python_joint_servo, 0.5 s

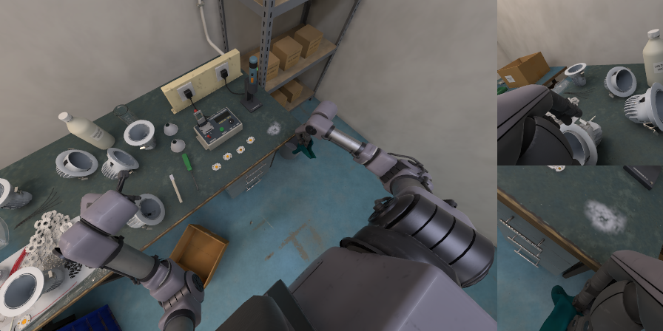R joints -12 52 106 49 -81 13, 338 -496 796, -50 1 -87, 87 -1 -50, 0, tips 14 38 124, 21 51 126, 5 51 125, -11 47 122, -28 48 109. L joints 20 -1 125 151 103 -139, 536 235 996, 28 -3 -96, -57 -81 -14, 96, tips 15 12 123, 26 -105 124, 5 -106 125, -16 -106 122, -40 -102 103. Torso joints 439. Base. Camera 203 -35 1526, 28 -23 -93, -62 -78 0
right.servo_j([-0.207, 0.900, 1.843, 0.849, -1.411, 0.223])
right.gripper.move(0.000)
right.move_thumb(0.014, 0.038, 0.124)
right.move_index(0.021, 0.051, 0.126)
right.move_middle(0.005, 0.051, 0.125)
right.move_ring(-0.011, 0.047, 0.122)
right.move_little(-0.028, 0.048, 0.109)
left.servo_j([0.342, -0.014, 2.184, 2.635, 1.798, -2.421])
left.gripper.move(0.096)
left.move_thumb(0.015, 0.012, 0.123)
left.move_index(0.026, -0.105, 0.124)
left.move_middle(0.005, -0.106, 0.125)
left.move_ring(-0.016, -0.106, 0.122)
left.move_little(-0.040, -0.102, 0.103)
torso.move(0.439)
base.move(0.000, 0.000, 0.000)

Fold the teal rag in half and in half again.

right.servo_j([0.243, 0.572, 1.442, 0.567, -1.583, -0.064])
right.move_thumb(0.020, 0.075, 0.104)
right.move_index(0.019, 0.030, 0.115)
right.move_middle(0.005, 0.040, 0.119)
left.servo_j([0.342, -0.012, 2.183, 2.637, 1.798, -2.420])
